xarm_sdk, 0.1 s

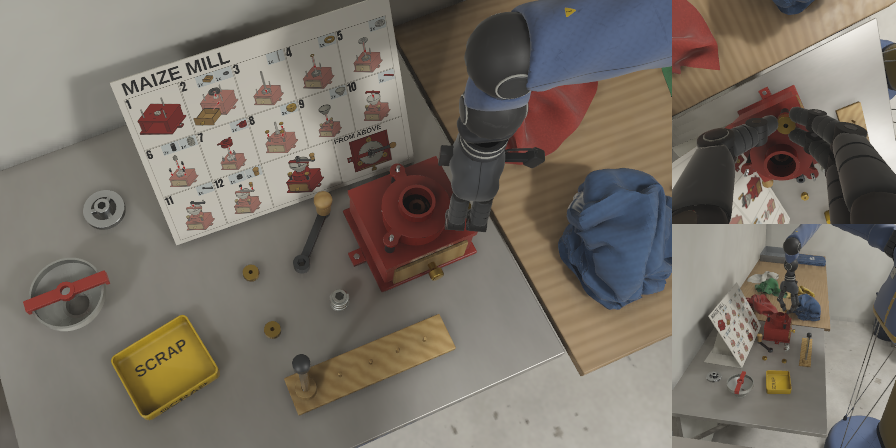R 589 -334 141, -1 0 -100, -82 58 1, 13, tips 0 -19 176, 15 16 177, -15 17 177. Base. Camera 249 67 1213, 35 -19 -92, -50 -86 -1
arm.set_servo_cartesian([588.8, -334.4, 141.3, 179.7, -0.2, -125.3])
arm.set_gripper_position(74)
arm.move_thumb(0.0, -19.1, 176.0)
arm.move_index(15.2, 15.8, 176.9)
arm.move_middle(-15.2, 17.4, 177.5)
base.move(0.0, 0.0, 0.0)

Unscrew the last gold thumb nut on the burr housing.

arm.set_servo_cartesian([590.6, -332.4, 141.7, 179.7, 0.3, -99.8])
arm.set_gripper_position(0)
arm.move_thumb(0.0, -6.7, 171.1)
arm.move_index(15.2, 9.9, 174.6)
arm.move_middle(-15.2, 9.0, 174.5)
